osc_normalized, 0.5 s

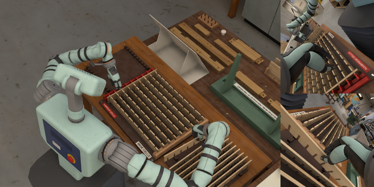R 436 -355 99, 0 -1 -100, 20 98 -1, 1, tips 13 31 104, 17 45 105, 3 44 105. L 382 131 152, 0 0 -100, 20 98 0, 19, tips 12 -23 105, 18 -55 105, 3 -56 105. Base. Camera -418 -753 1585, 46 41 -78, 66 -75 0

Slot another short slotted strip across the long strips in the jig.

[-0.003, 0.001, 0.080, 0.000, 0.000, 0.000, 1.00, 0.000, 0.000, 0.000, 0.000, 0.000, 0.000, 0.000, 0.000, 0.000, 0.000, 0.000, 0.000, 0.000, 0.000, 0.000, 0.52, 0.000, 0.000, 0.000, 0.000, 0.000, 0.000, 0.000, 0.000, 0.000, 0.000, 0.000, 0.000]
